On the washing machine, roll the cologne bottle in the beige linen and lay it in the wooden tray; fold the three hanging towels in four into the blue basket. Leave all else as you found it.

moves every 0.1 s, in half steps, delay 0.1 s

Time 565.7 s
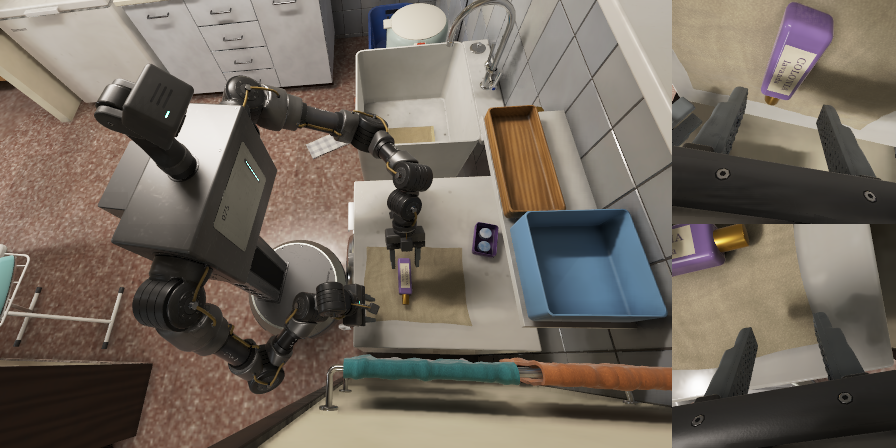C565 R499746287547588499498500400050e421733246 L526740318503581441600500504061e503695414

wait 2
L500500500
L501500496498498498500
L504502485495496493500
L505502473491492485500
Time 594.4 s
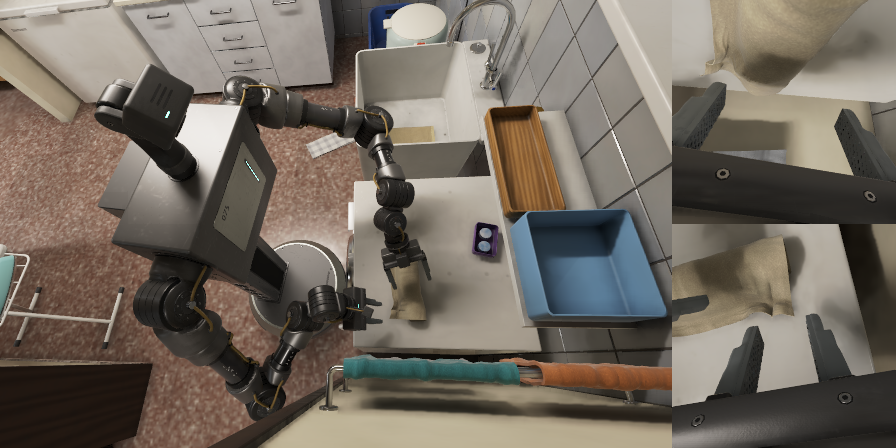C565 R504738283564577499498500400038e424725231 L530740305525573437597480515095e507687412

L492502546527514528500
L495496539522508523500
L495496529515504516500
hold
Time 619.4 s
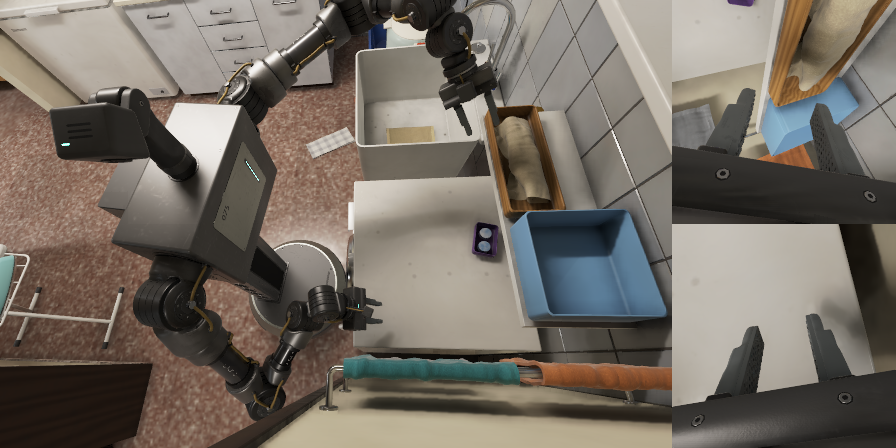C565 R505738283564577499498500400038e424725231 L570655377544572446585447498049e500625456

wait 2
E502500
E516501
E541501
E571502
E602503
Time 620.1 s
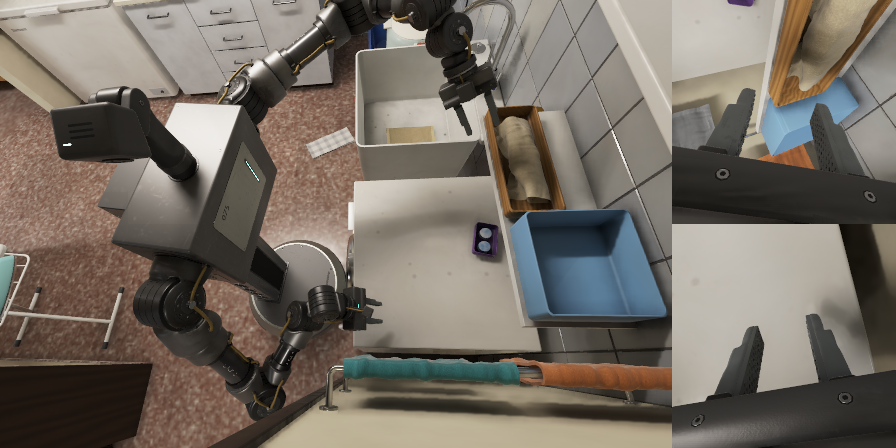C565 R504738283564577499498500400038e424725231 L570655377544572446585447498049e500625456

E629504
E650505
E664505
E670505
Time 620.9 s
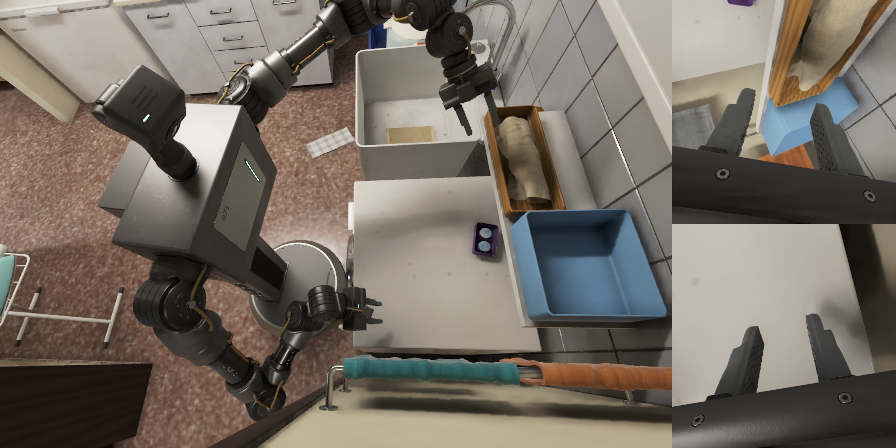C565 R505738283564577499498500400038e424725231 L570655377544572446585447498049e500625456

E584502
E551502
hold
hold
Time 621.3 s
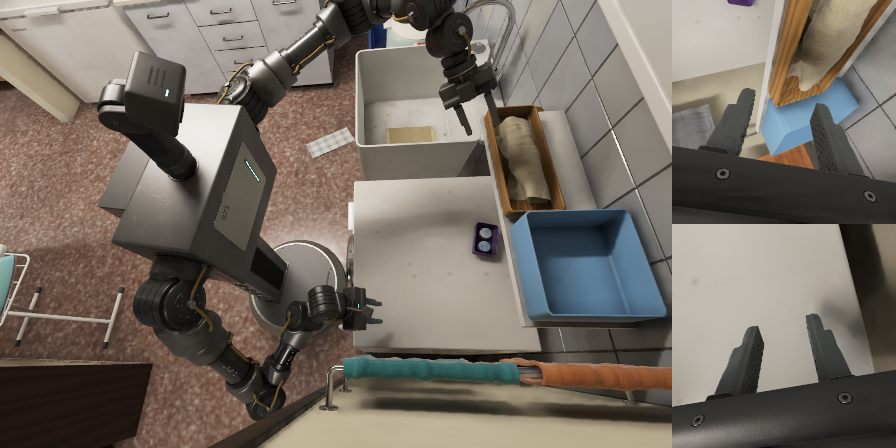C565 R505738283564577499498500400038e424725231 L570655377544572446585447498049e500625456

hold
hold
hold
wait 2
B493500500
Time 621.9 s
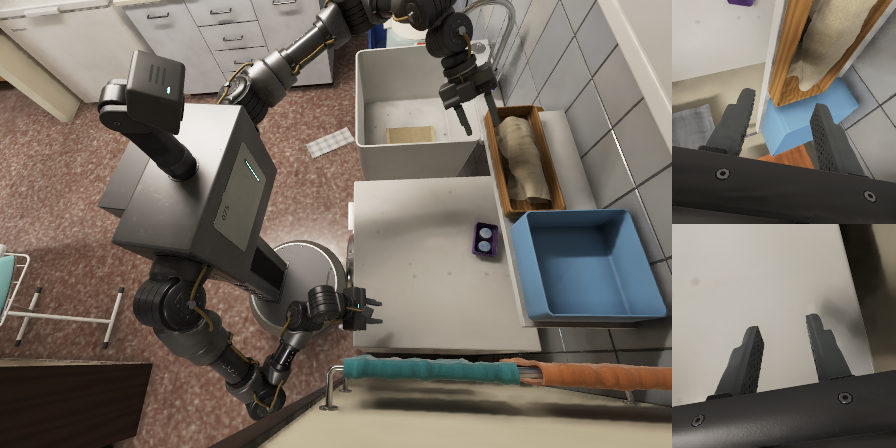C565 R505738283564577499498500400038e424725231 L570655377544572446585447498049e500625456

B481500500
B466500502
B454500505
B444499506
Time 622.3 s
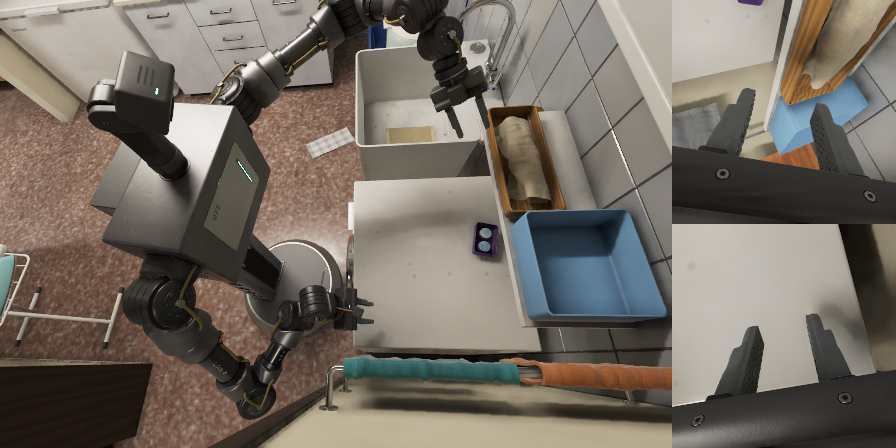C565 R496738284564577498497500400038e416725232 L562656376543572446585448497049e494625456

L492494503 B438499505
B438499503
B442499501
B448499501
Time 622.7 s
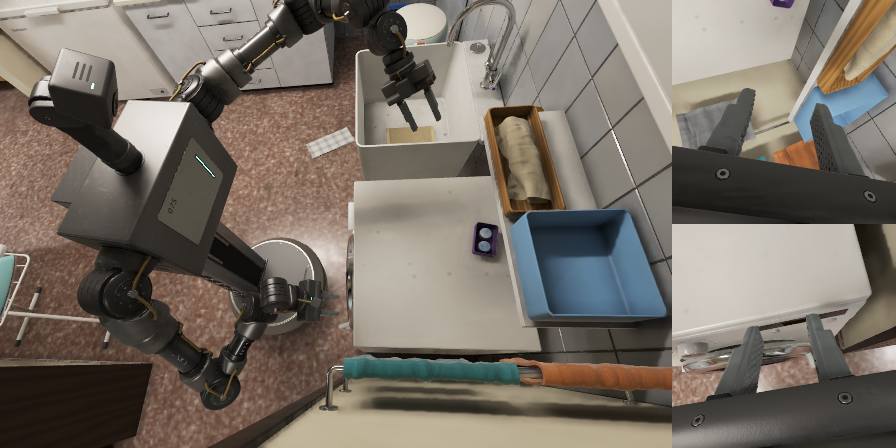C565 R470737290564576499498500400038e393725237 L535654383544572446585447498049e469625461

B459499501
B472499500
B487499499
hold
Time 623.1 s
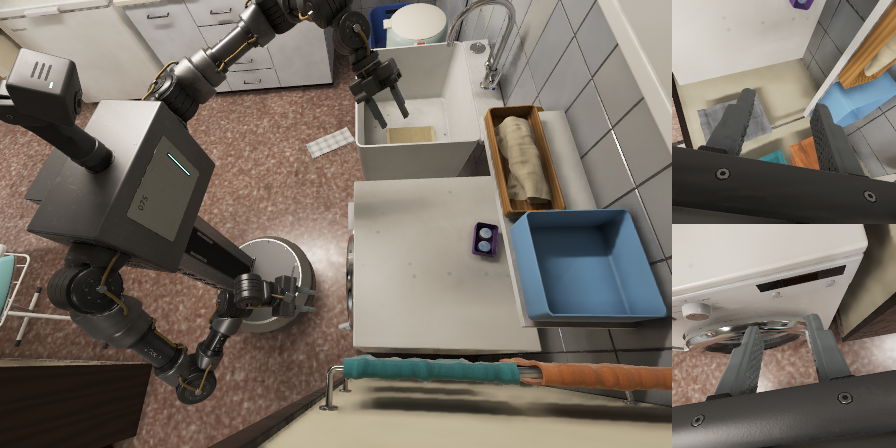C565 R454737293565576499499500400038e376725240 L519654387544572446585447499049e451625465

hold
hold
hold
hold
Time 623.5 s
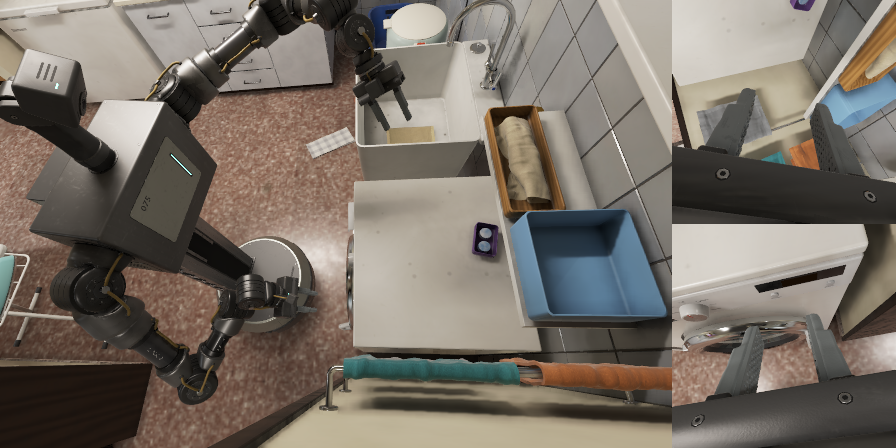C565 R456738292564577499498500400038e375725240 L521655386544572446585447498049e450625465

hold
hold
hold
hold
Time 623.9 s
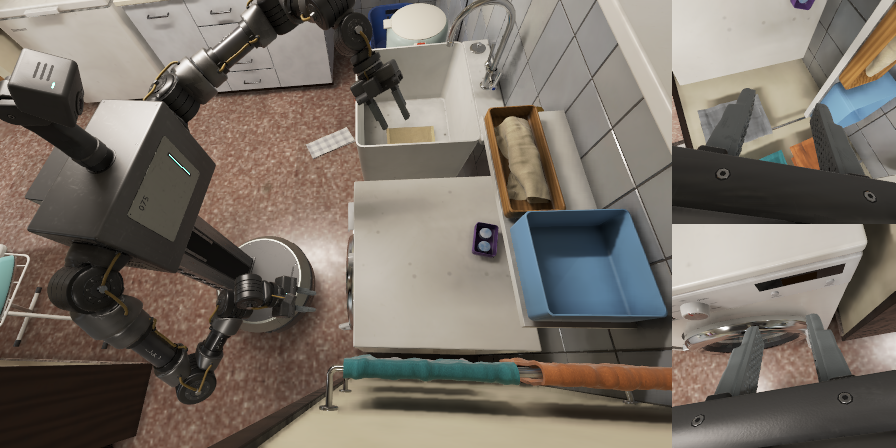C565 R455738292564577499498500400038e375725240 L520655386544572446585447498049e450625465

hold
B500500500
R500490500e500490500 L500490500e500490500
R500476500e500476500 L502476500e500476500
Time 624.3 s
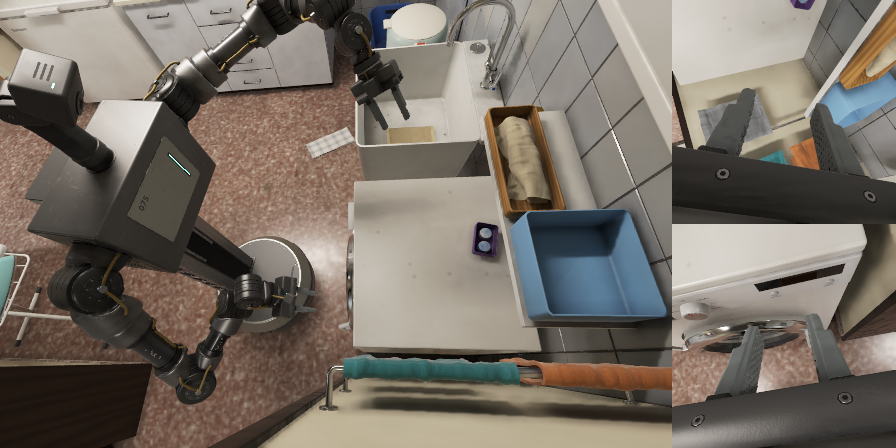C565 R455737292564576499498500400038e375725240 L520654386544572446585447498049e450625465

R500464500e500462500 L500462500e500462500
R498464500e498462500 L498464500e500464500
R498476500e498474502 L496474499e500476500
R500490500
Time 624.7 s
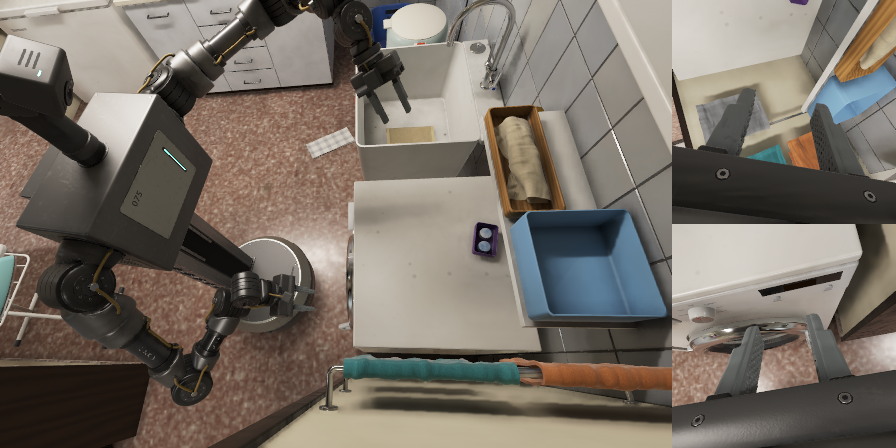C565 R455731292564576499498500400038e375719240 L520648386544572446585447498049e450619465

L502500500
hold
hold
hold
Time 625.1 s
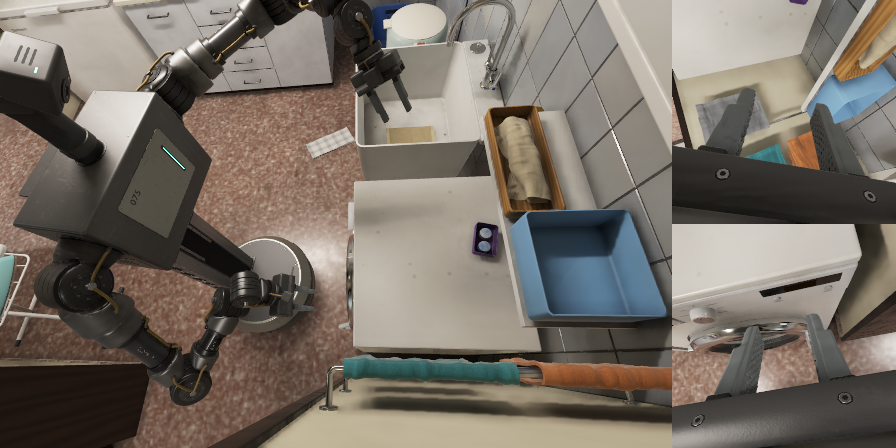C565 R455731292564577499498500400038e375718240 L521648386544572446585447498049e450618465

hold
R502496502
R511490508499498496500
R522482515499496492500 L500500500
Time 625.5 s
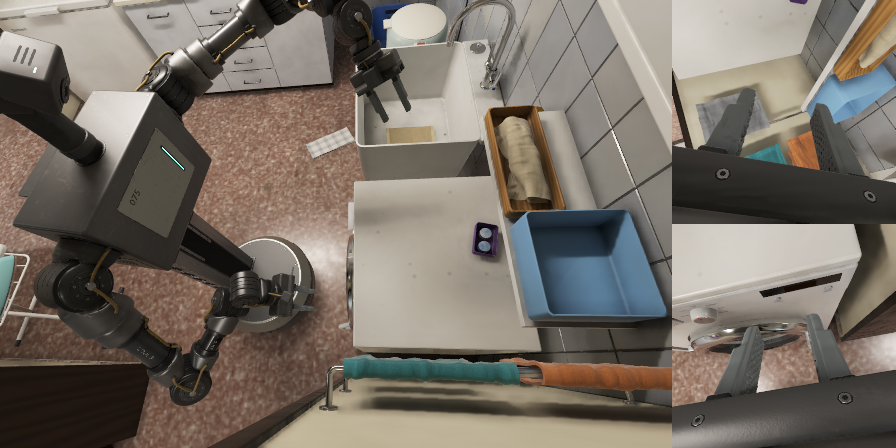C565 R455730292564576499498500400038e375718240 L520648386544572446585447498049e450618465

R533470523498494488500
R542458532498492486500
R551446539496490481500
R558436550497488477500
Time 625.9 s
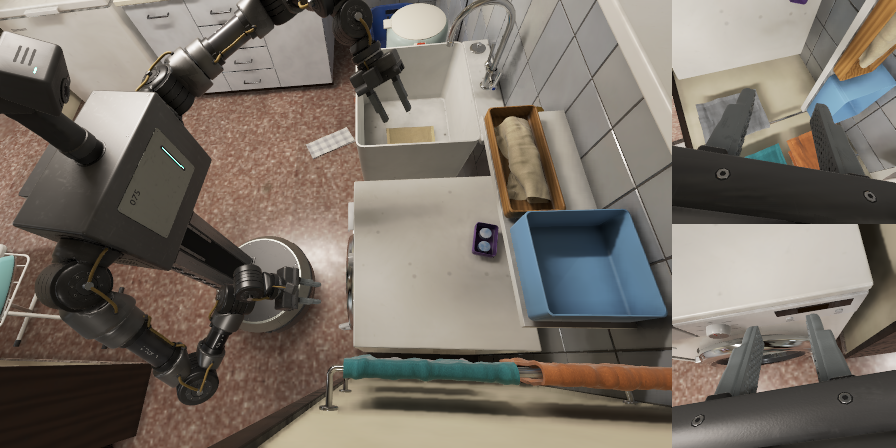C565 R462724297571571501502498400038e381716241 L520648386544572446585447498049e450618465

R564422561497484473500
R567412570496482469500
R566402579494480467500
R563392585493476465500e590446518
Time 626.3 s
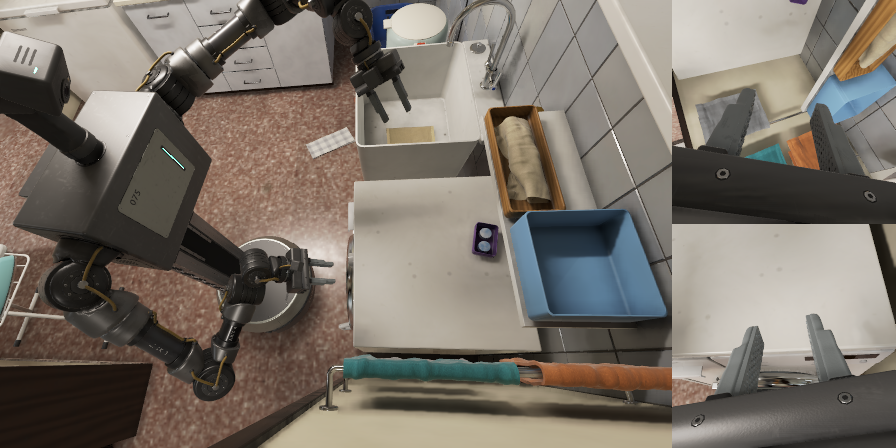C565 R475709309582557507512494401038e395711244 L520648386544572446585447498049e450618465

R556388596493472465500e582450533
R548384605491470464500e586440534
R540378610489470464500e597412529
R529382613486468466500e593404531
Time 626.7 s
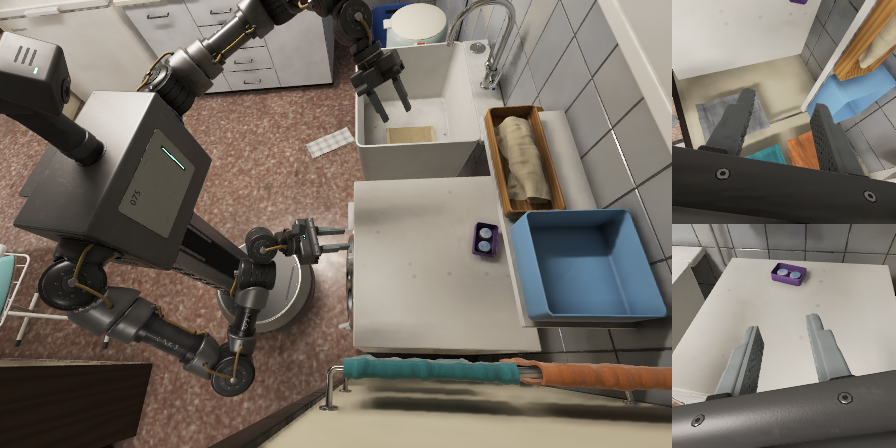C565 R486687327591537519527484405038e413699247 L520648386544572446585447498049e450618465

R519386614482466465500e587394532
R512396610478464467500e578384533
R502404607476466471500e572376536
R497416598471468474500e564368537
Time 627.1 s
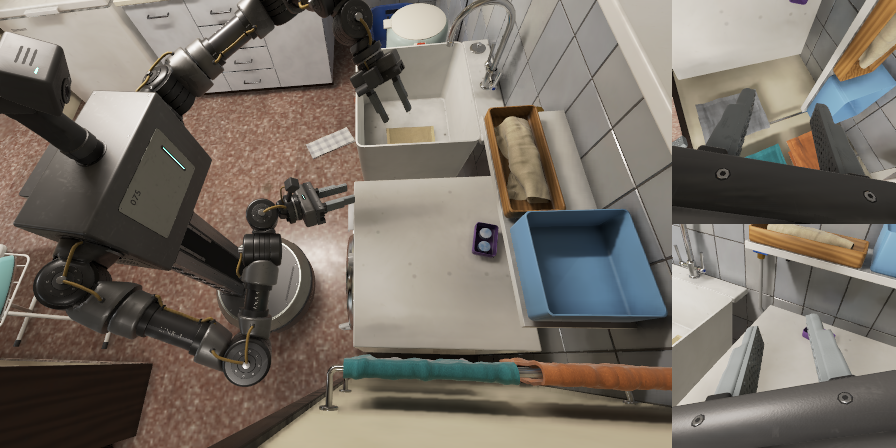C565 R490666349591520536541465416038e431678254 L521648386544572446585447498049e450618465

R492426590469470476500e551360539
R492436578465474477500e541356540
R494446562462480481500e528356546
R498452546462486483500e514356546
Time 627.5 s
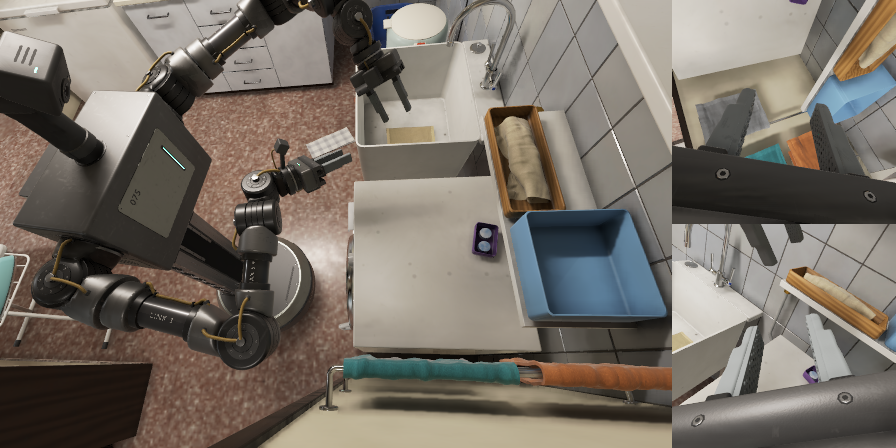C565 R489652366586514549547441434038e441651261 L520648386544572446585447498049e450618465

R504456531460490485500e504360545
R508458515460496485500e494362546
R510456503461502487500e484370546
R513454492465506487500e476376547
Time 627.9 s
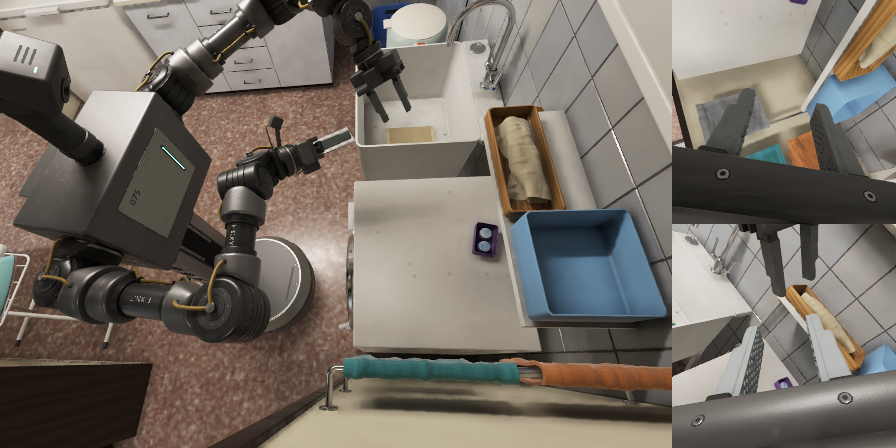C565 R489643371585518549542421455038e443624270 L520648386544572446585447498049e450618465

R516452484467510488500e470388544
R517450476469514488500e466398542
R516448470474516486500e464408542
R512448469478516487500e463420537
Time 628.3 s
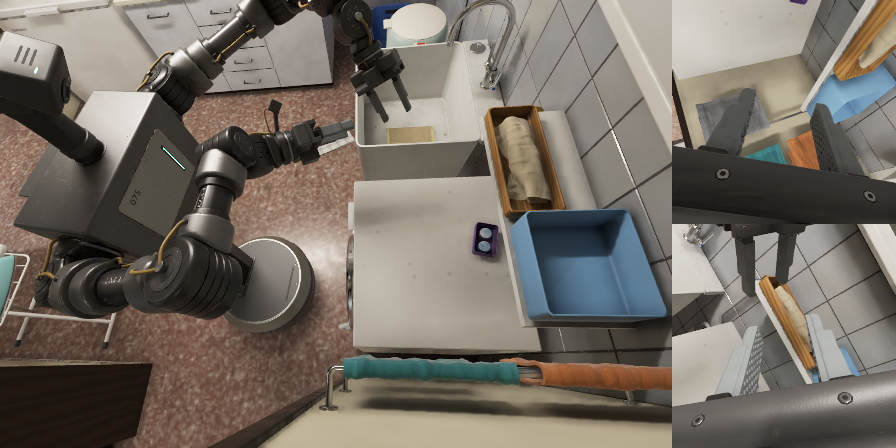C565 R492634368590520540533410471038e438602278 L520648386544572446585447498049e450618464

R510452469479516489500e465432534
R508454471483514490500e468442530
R507458475487514492500e473454525
R505468480491510493500e477466519
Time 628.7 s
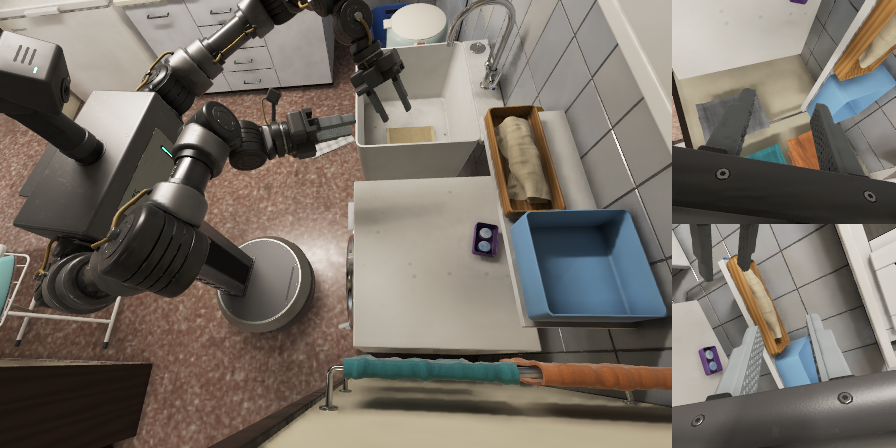C565 R495625362594517528523405480038e431588284 L520648386544572446585447498049e450618465

R504476486495508495500e482476514
R501486490497504496500
R501494496
R500498498
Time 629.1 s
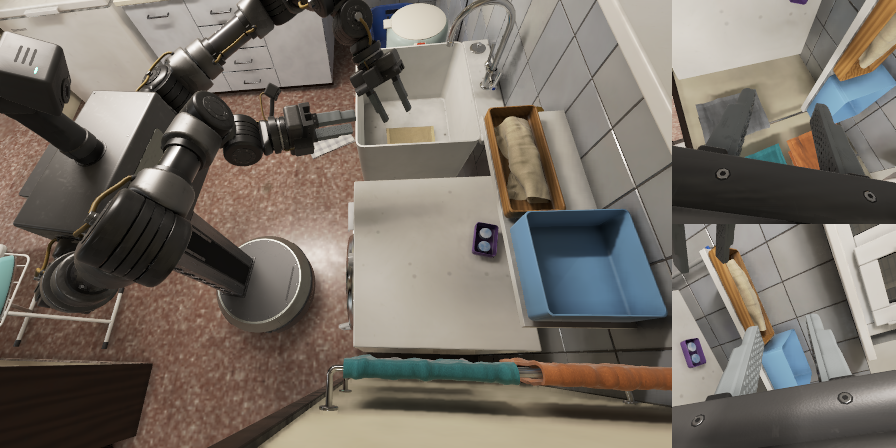C565 R495620360596515523519403483038e427583287 L520648386544572446585447498049e450618465

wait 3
L500498500500502498500
L506488501499506490500
L516470504497514473500e482498526
L525448509496522455500e470498542
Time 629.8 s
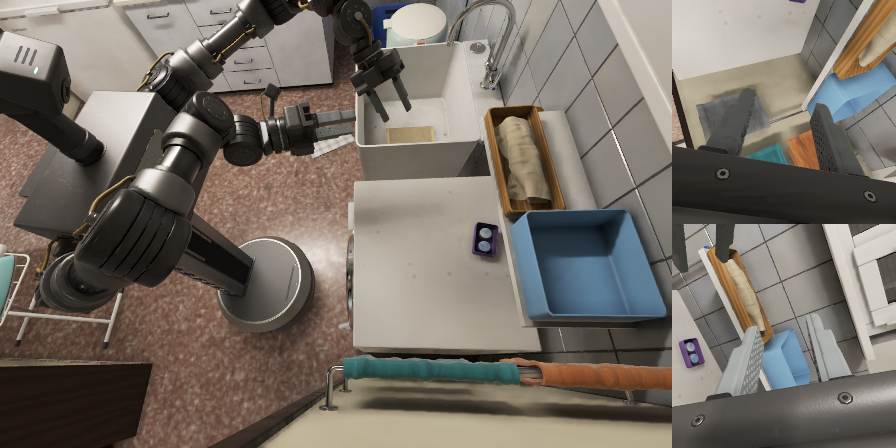C565 R495620360596515523519403483038e427583287 L521647386544571445584445497049e450618465

L528428518494528439500e458504559
L523416525495528429500e453508562
L514410530498526425500e449512564
L504414529499520431500e452512556
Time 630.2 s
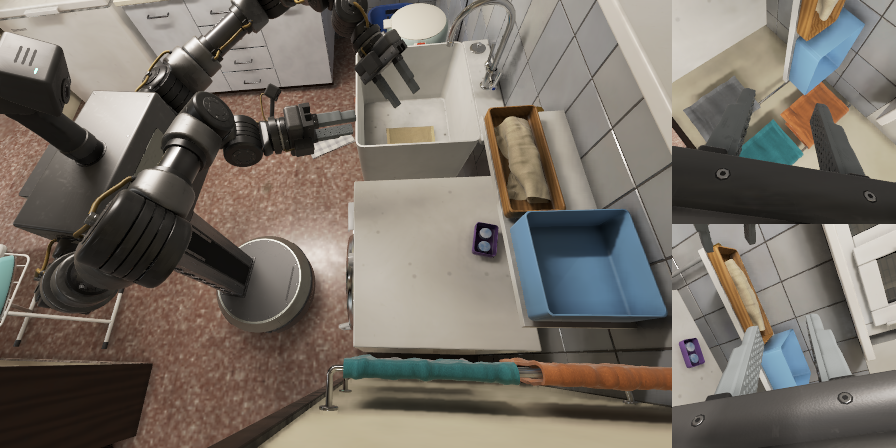C565 R495620360596515523519403483038e427583287 L526635388557551435557419487049e443618474

L499430524499514443500e462508541
L496454516499508464500
L497478506500504482500
hold
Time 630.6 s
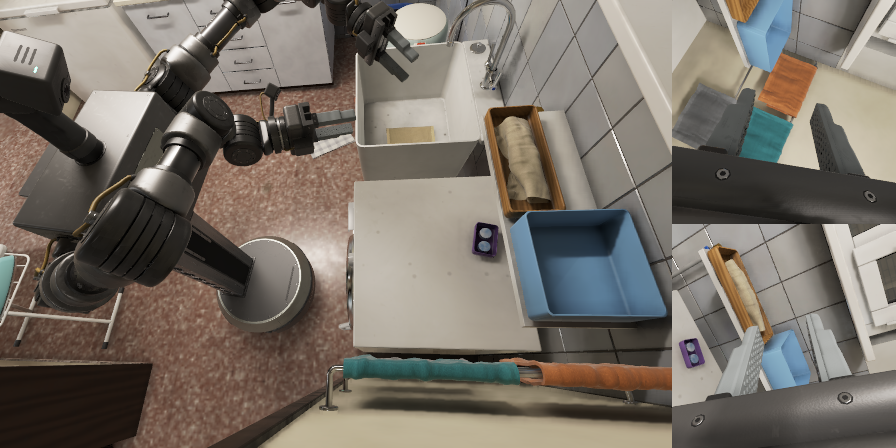C565 R495620360596515523519403483038e427583287 L526621393565527429521404483049e436620483

hold
hold
hold
B500500502
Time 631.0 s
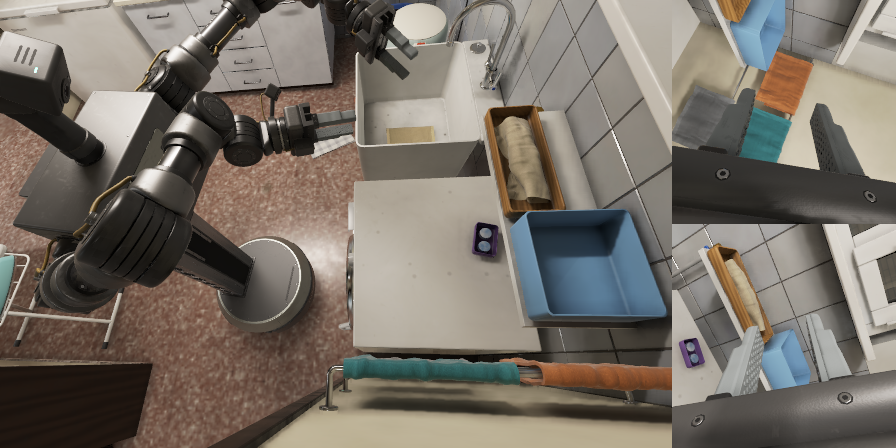C565 R495620360596515523519403483038e427583287 L526620393565526428519403482049e436620483

B500500510
B500500521
L499500504 B500500534
R497500506 L499500508 B500500545
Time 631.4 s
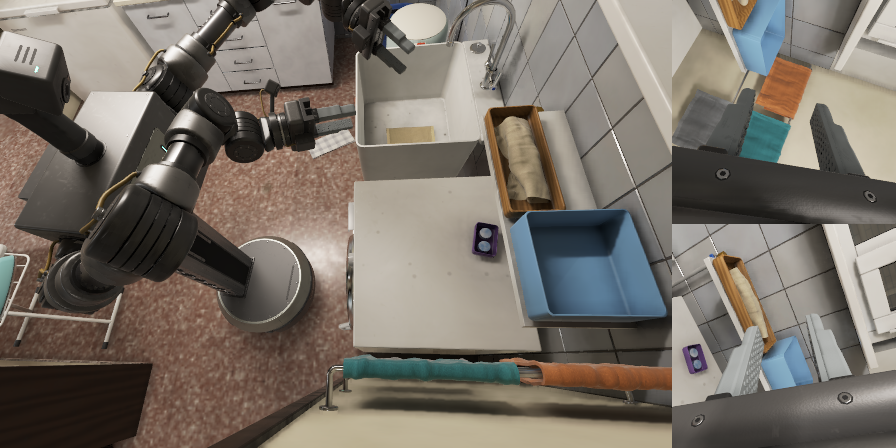C565 R495620365595515527520403483038e429583289 L524620400568526431520403483049e432620486

R497500507 L498500510 B500500555
B500500564
B500500570
R498498499 L496498499500498500500 B500500576
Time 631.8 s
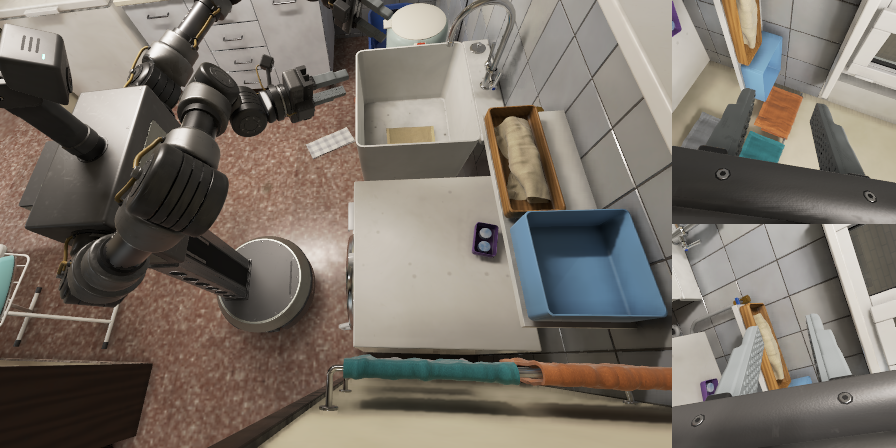C565 R491621391589515543522403487038e438583303 L514621431578526443522403486049e411620498

L496498499 B500500579
R497498501 L497498501 B500500581
B500500580
B500500578
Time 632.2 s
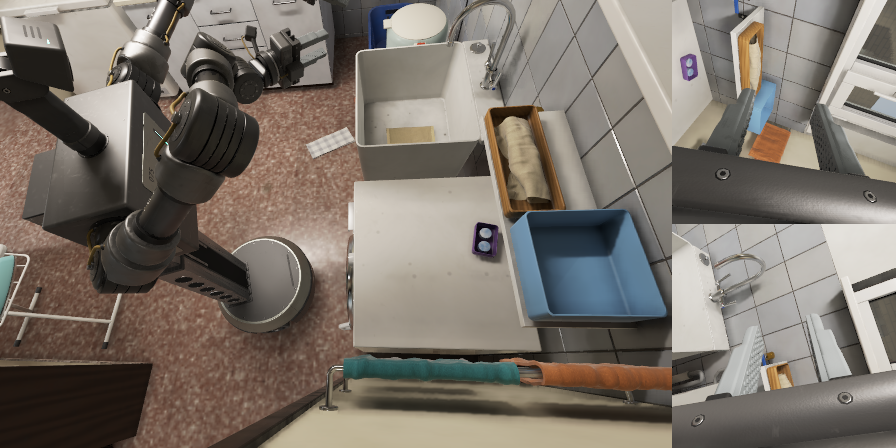C565 R478620424577515562525403492038e447583326 L492620468589526464525403492049e376620509

B500500574
B500500568
B500500560
L501500496 B500500551
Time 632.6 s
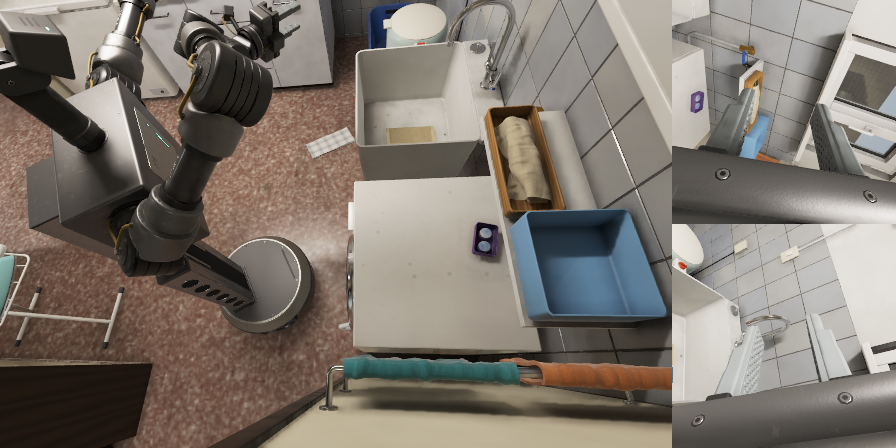C565 R461620450563515577526403498038e450583349 L465620496595526483526403498049e342620512

R503500497 B500500541
R504500496 L504500496 B500500529
B500500517
R505500493 L508498494500502500500 B502500506
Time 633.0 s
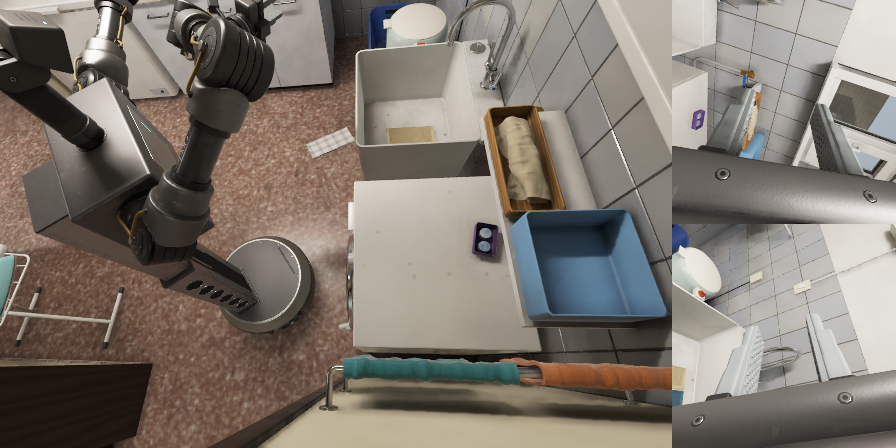C565 R449620462554515583526403500038e450583362 L448621508596526493526403500049e322620511

B510500500
B523500499
B537500500
B547500500
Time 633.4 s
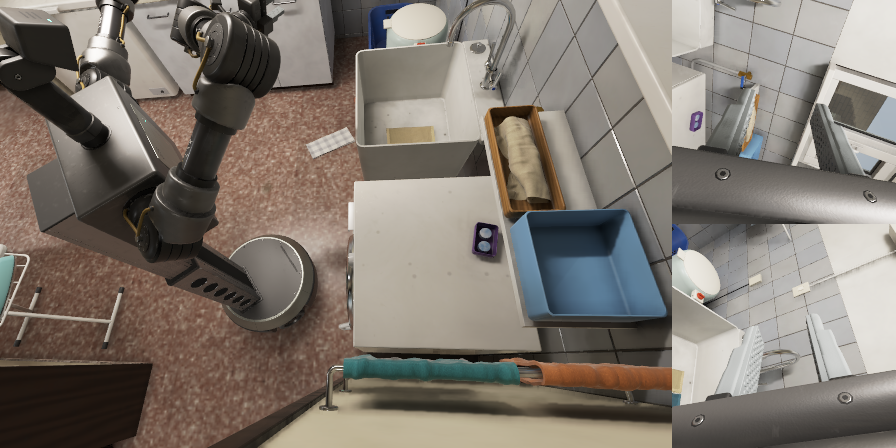C565 R453619464554514583525403500038e454583365 L452619510597525493525403500049e325620513

B556500500
L507506505 B562500501
B564500501
B563500500
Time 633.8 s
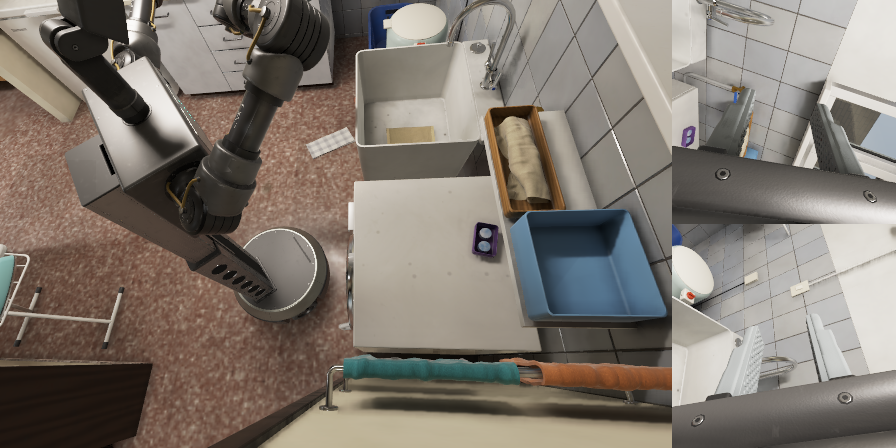C565 R474620479554515583526403500038e472583378 L473621525596526493526403500049e343620525

B558500500
B551500500
B541500500
B528500500
